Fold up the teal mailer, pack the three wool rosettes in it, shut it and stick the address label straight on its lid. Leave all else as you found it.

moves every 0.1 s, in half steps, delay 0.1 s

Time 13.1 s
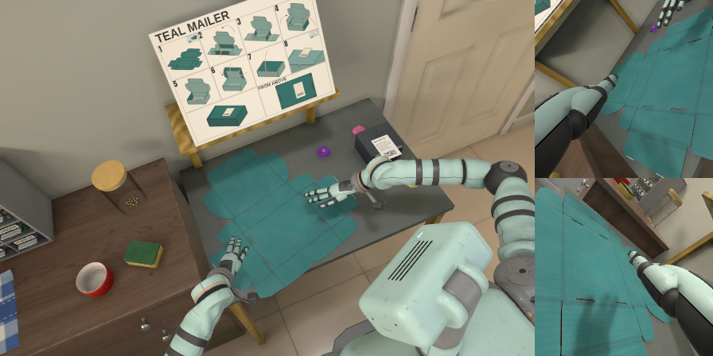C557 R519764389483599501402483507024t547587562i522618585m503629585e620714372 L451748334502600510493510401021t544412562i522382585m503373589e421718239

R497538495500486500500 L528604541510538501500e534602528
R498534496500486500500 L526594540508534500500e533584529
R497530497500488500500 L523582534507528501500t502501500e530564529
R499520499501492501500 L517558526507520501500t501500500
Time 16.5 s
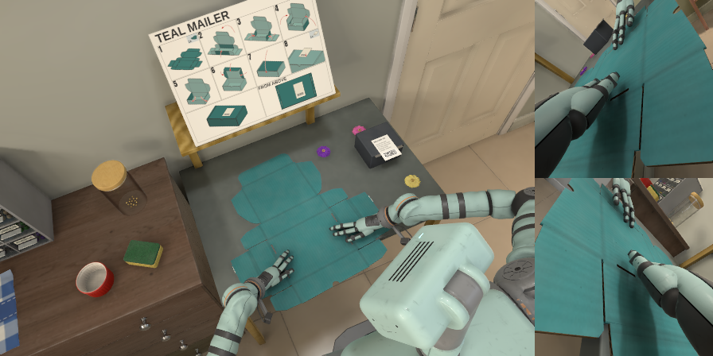C557 R542786370481598501402481508026t547587562i523621581m504630584e644725357 L475786339511598516443519420025t547413562i524379580m503370582e435746246

R559500485500504497500i501502495 L543498506497514503500i499500500
R541500491498504496500i499502499m501496505 L529498504499510501500i499499500m502503504
R521500495i499503499 L514500502i499500501m501503504
R507500495i498499504m501495506 Li499500502m500503505
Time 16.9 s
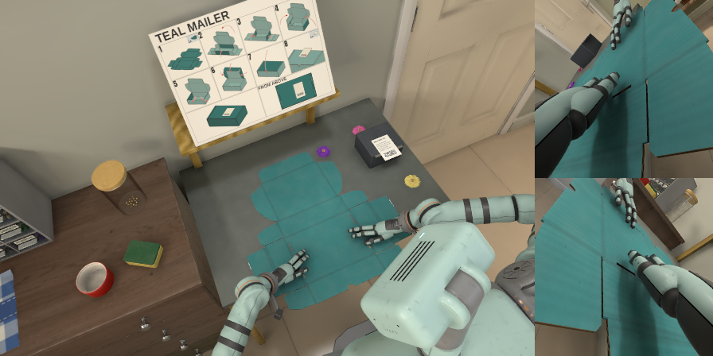C557 R553786368482598502402482511027t547587562i524622577m504631583e651722353 L483786340511598514436518425026t547413562i523378578m505370582e436748250

R503500497500500497500m501494507 Li500502503
hold
Rm501493508 Li500501501m499504505
R501498499 L501498499i500501501m499504505
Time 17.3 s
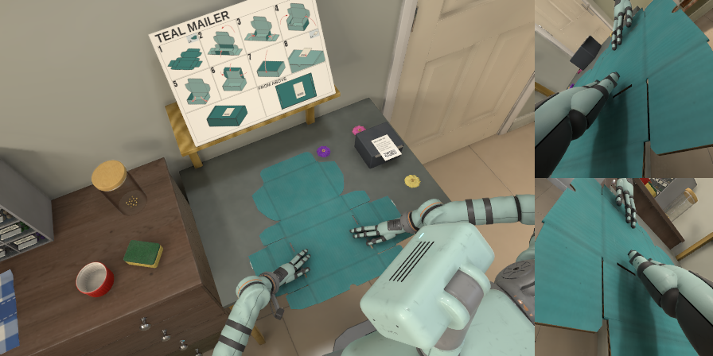C557 R553786368482598502402482511026t547587562i522621581m504630584e651722353 L483786340512598514436519425026t547413562i523379580m505370583e436748250

R501490499 L501490499m499504506
R498482496 L497482500e495496509
R487476488500508500500 L483472504m499504504e488488511
R470476479500518503500m500495505 L471466509499500501500m499501501e481476512
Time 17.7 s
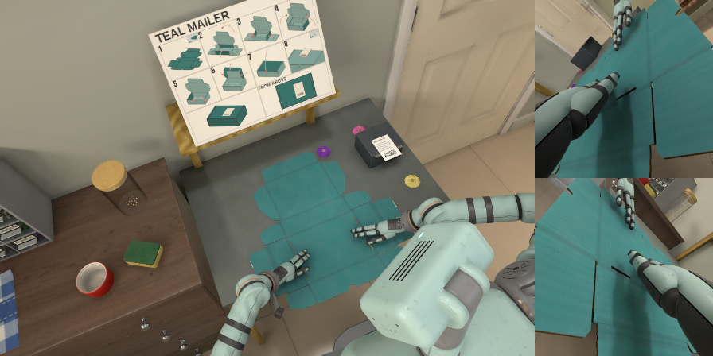C557 R552783367482598502403482514023t547587562i522621581m505625591e651722352 L482782341511598514436518425023t547413562i522380581m504374589e434746251

R450486469503530505500m499503497 L460474515m499498497e481476515
R433498461505542510500m499505495 L456486522
R415504457508552512500 L453492528499498501500m500498498
R405506456508560512500m500502497 L454492534497496503500m500499499
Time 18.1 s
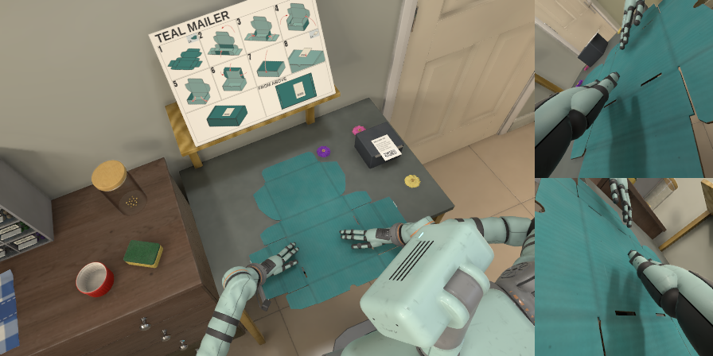C557 R537782359478597511412475541025t547587562i522621581m504628587e641748341 L472779346511599513436516425024t547413562i522380581m503372586e430742255

R403508459509560511500 L455492535495496503500
R407508463511556512500 L457490536493496505500
R426506469510544509500e392556411 L457490539495496506500
R449508479510530506500 L458490541495496506500
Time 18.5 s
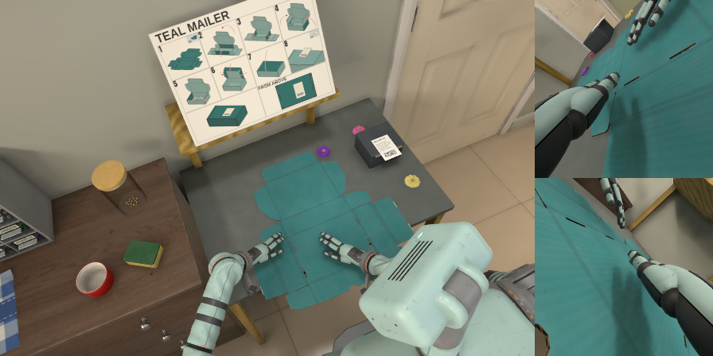C557 R518784353478594526438466571025t547587562i522621581m504628586e614770318 L462778354507599508438511422024t547413562i522380581m503371586e428738263

R474518490507514507500 L461490543495496506500
R493526496506504505500 L464490543495494506500
R500524500506500505500 L467490543496494504500
R501518501509498505500 L467490543496496504500
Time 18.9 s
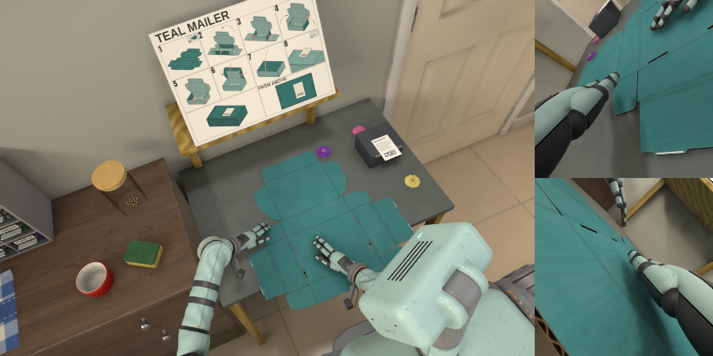C557 R514789352476592532445460573025t547587562i522621581m504629586e611771314 L453776364504600504441506420024t547413562i522380581m503371586e428735273

R500508503513498506500 L468492541
R499502504519500509500 L468496541500500503500
R497500506522500512500t501500500 L464506546499508501500
R499500507520500510500 L460516550497518497500
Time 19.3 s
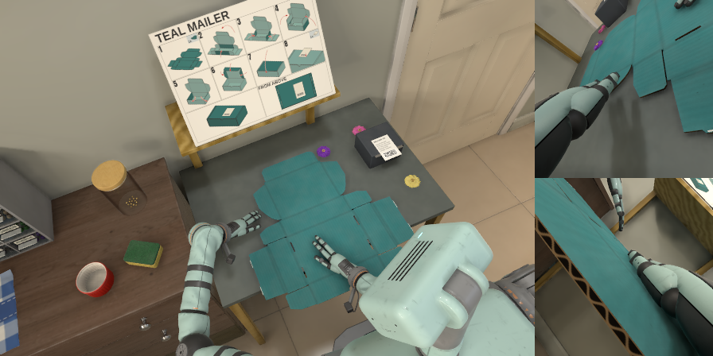C557 R513790353470585544448447567025t547587562i522621581m504629585e613771314 L445777374503600502439503421024t547413562i522380581m503371586e431733284

R502498504516500506500t499500500e505496510 L469522544498524493500
R501498501510500504500 L485520535502524491500
R501498501 L520516529509516490500
L551516527515508486500
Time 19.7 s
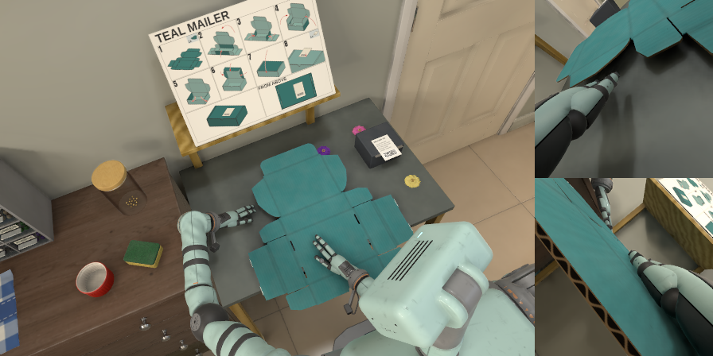C557 R513790354467580550449440562025t546587562i522621581m504629585e614771315 L442782383511599503427510432024t547413562i522380581m503371586e439733299

Rt502500501 L563516529517506483500
Rt503499501 L566516532517506481500
Rt499500501 L567512530513504485500
Rt499500500 L568506529508502491500
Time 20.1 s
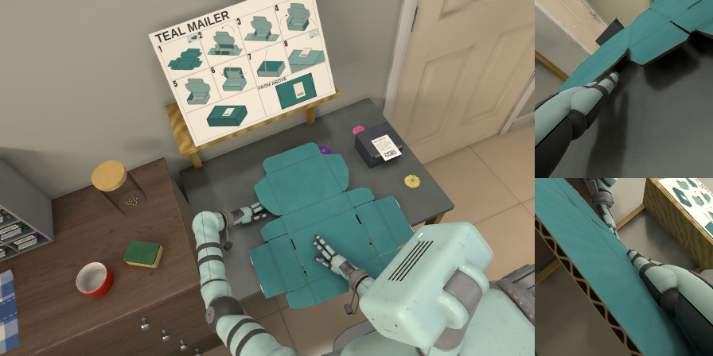C557 R513790354467580550450440562026t548587563i522621581m504629585e614771315 L457786390524596513427527438024t547413562i522380581m503371586e447737303

L561502522504502496500i500500501
Rt499500500 L548498516504500498500
Rt499501500 L527496508
Rt498501500i501500500m500500501 Li500501500
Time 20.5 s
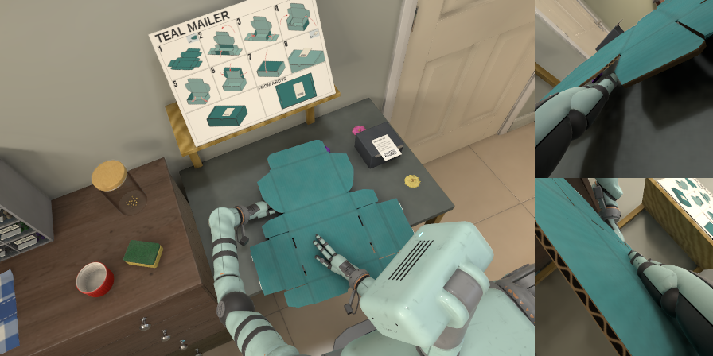C557 R513790354467580551450440562025t546587562i522621581m504629585e614771315 L467786395527595516427531438024t547413562i522380582m503371586e451739305

Rt499501500 Li500500499
Li500498498
Rt501500500i501500500m500498502 Li500498497
R501498499499500499500m500497503
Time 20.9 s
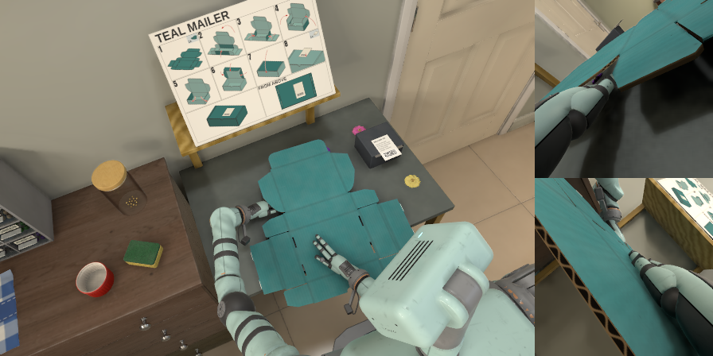C557 R513790354467580551450440562025t546588562i522621581m503629585e614771315 L467786395527595516427531438024t547413562i522380583m503371586e451739306

R503500494491500495500t499500500i500499501m500498502
R504500493482500490500m500499500
R506500490471500485500t501500500i500499500
R508502488465500479500i500499501 L503492497i501497496
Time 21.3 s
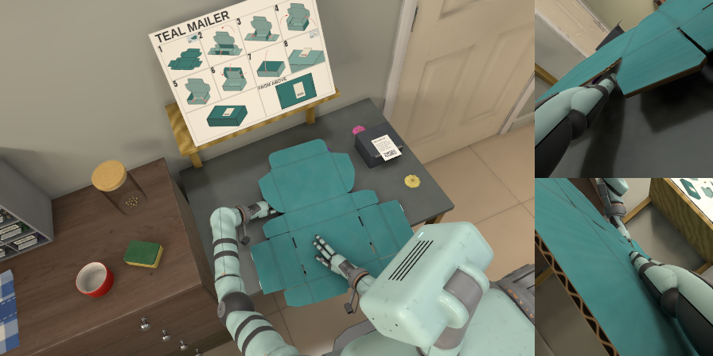C557 R514790353473588540446452569026t546588562i523622579m503631582e613771314 L467787395526595516427531439023t547413562i522381584m503371586e451739305

R506502490468500482500m501497504 L505484497
R504504493475500486500t501499501i500496505m501495507e479502503 L509470492i501497495
R503506497485500490500i500495507 L516450485i500497495
Ri500494508m502492510 L523438477i500497495
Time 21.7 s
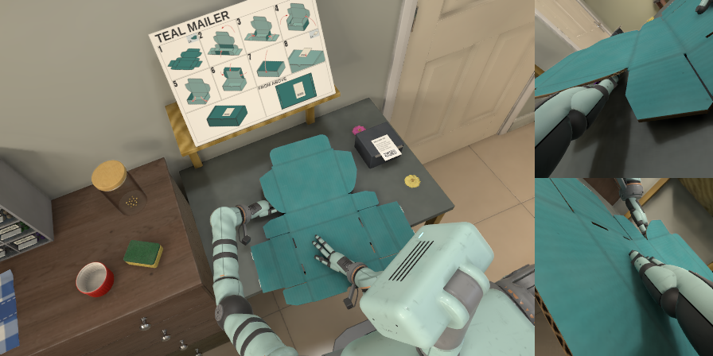C557 R515790351481595525443468576029t546588562i522625575m502634578e609772313 L469781393526595516427530438024t546413563i523380583m503371586e448740302

Ri501493508 L525440466499504499500i500498497
Rt501499501i501492509m502491511 L527452455497506500500i500499498
Rt501499501m502491511 L529458443497508503500t502500499
Ri501494507m502490511 L532466434497510503500
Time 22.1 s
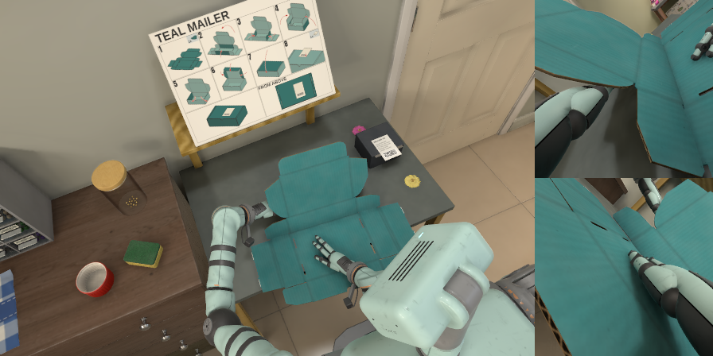C557 R515790351481595526443468576028t547587563i522623578m503633581e609772313 L474770383526596514425529441023t545412563i522381583m503371586e441740293

Ri501494507m502491510 L530482430497508503500
R501510499496498496500t501500500i501493508m502490511 L527498433t503501499
R500510500497498497500 L524510441
R501510501497500497500i500493509 L521522449
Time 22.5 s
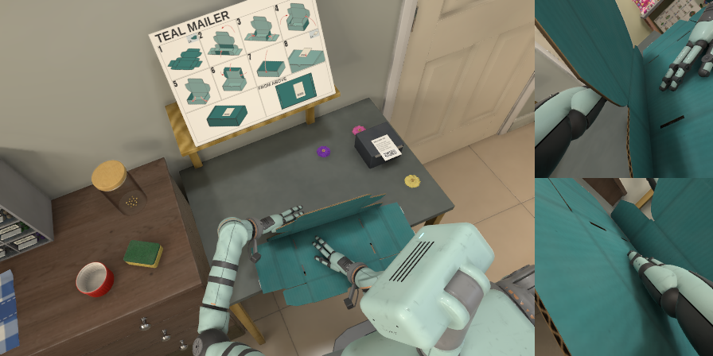C557 R515790351479594527443466575028t548587563i523622579m504632582e610771313 L480769369525596512423527443023t545412562i522381584m503371586e436742282

R501510501498500496500i500492509m502490511 L518534462
Rt499501500m501489511 L511542475t502501500
Ri500491509m501489512 L506542487501500501500
Rt501500500m501488512 L504538493503500503500t502501501
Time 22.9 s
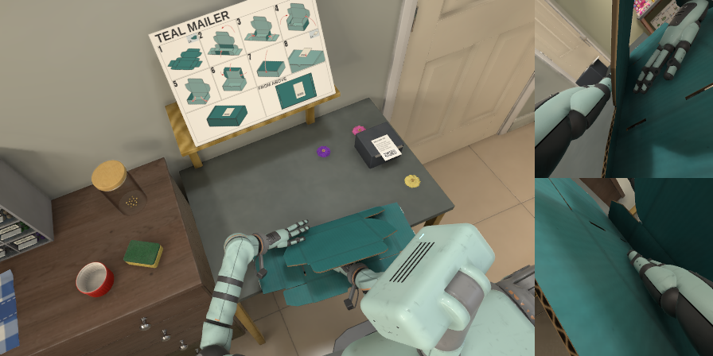C557 R515789351479593528444464575026t547587563i523621580m504630584e610771313 L483778363525596513423528443023t545411560i522381584m503371586e438747275

Rt501500500i499492508 L501532496506500505500
Ri499492508m501488512 L499526499506498508500
Rt499501500 L499518499t502503505
Ri499492509 Lt502504507
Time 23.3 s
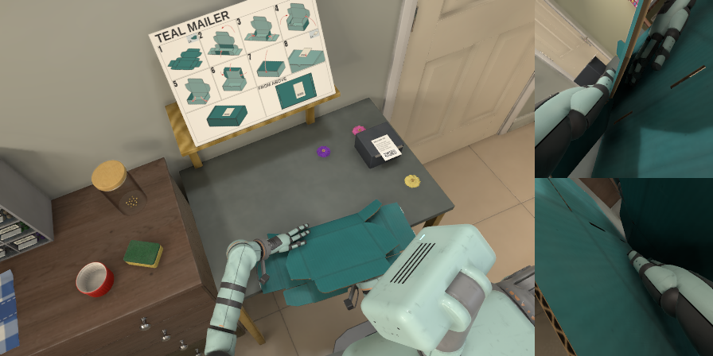C557 R515789351479593529444464574026t548587563i523621581m504630584e610771313 L483781362524596516423529443021t547410556i522381584m503371586e439749273

Rm502487512 Lt502505508
Rm502487513 L499514501t502506509
Ri500492508 Lt502506510
Rm502487513 Lt501506510
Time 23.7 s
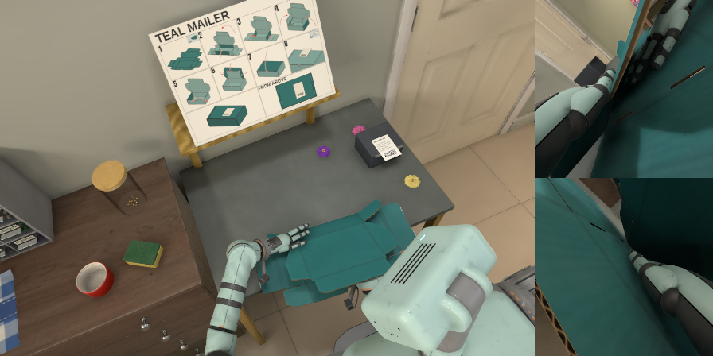C557 R515789351479593529444464574026t547587563i523621581m504630584e610771313 L483781362525596515424529442022t547410557i522381583m503371586e439749274

Ri500491508 L499514501502502507500t501506511
Ri499492508 L496510504500502506500t501507511
Ri499491508m501487512 L494496513497502506500t501507511
L490482523495502503500t501507510
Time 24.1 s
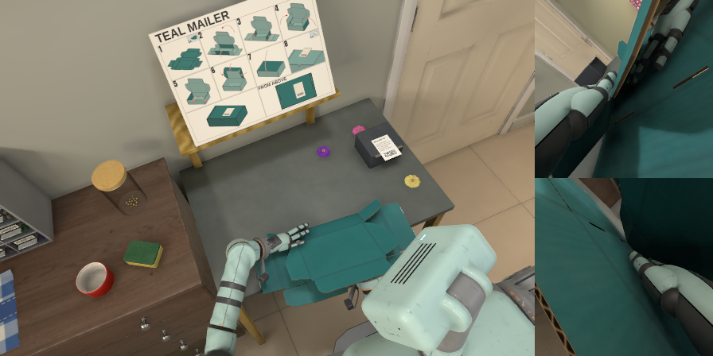C557 R515789351479593529444464574026t547587563i523621581m504630585e610771313 L482780364525596514423529443023t546412562i522381583m503371586e439748275

L488472532t502506508
Ri499490509m501486513 L486466536499502501500t502505505
L485466540t502502501
Ri499490509 L484472542t501500499
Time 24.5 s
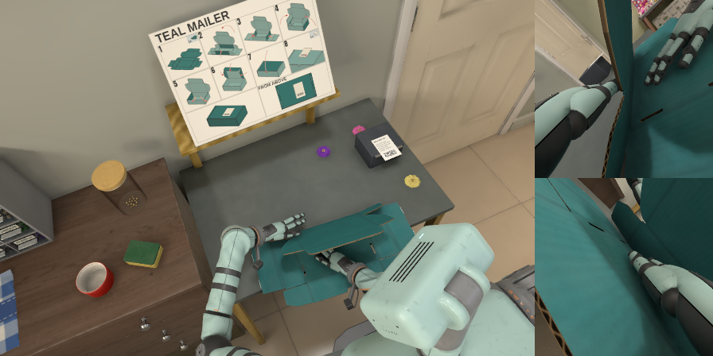C557 R515789351478593529444464574025t547587563i523620581m504629585e610771313 L479774371526596511423527443029t546418570i522381583m503371586e438744284

L486482536t503499497
Ri499490509m501486513 L489490530
L490496526t502499497
L491498522t501499497
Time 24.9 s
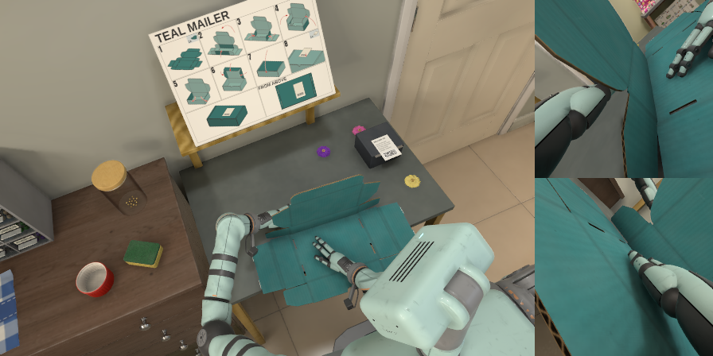C557 R515789351479593529444464574025t547587563i523620582m504629586e610771313 L476772379526596511422527443028t549416567i522380583m503371586e440741291

L492500517t501499497i500499498
Ri499490510 L494502513t498498498
L492502512t498498498
Ri499491510 L488504511t498498499
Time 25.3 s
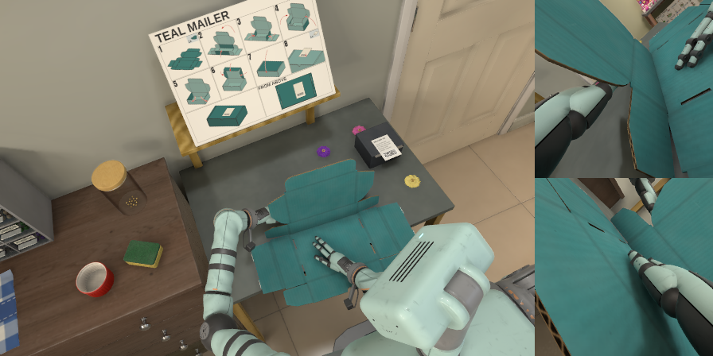C557 R515789351478593529444464574025t547587563i522620582m504629586e610771313 L474773382526596511422527443025t548414563i522381584m503371586e441740294

Ri499492508 L478502507500498503500t498498499
Ri499492508 L459494501500492506500t499499499
Ri499491509 L424486489501486511500
Ri499493508 L396478472501482514500
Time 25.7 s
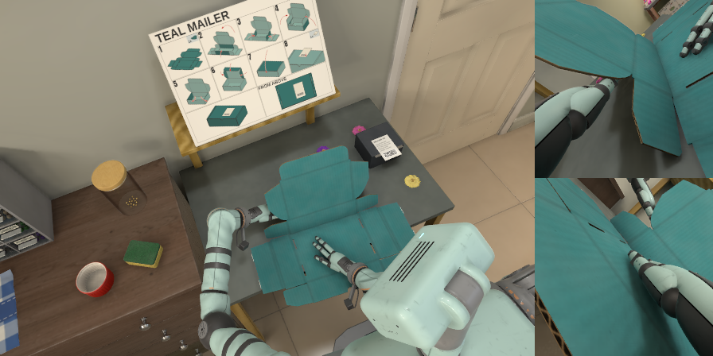C557 R515789351478593529443464574025t547587563i523620582m504629586e610771313 L464772382520597513425524439024t546413562i522381584m503371586e438738292

R501512499494500495500m502486512 L393468455499488510500
R503510500 L405464445499496504500
R503508500494500495500i499492508 L437468436
R503504500496500496500i499493507 L475476426
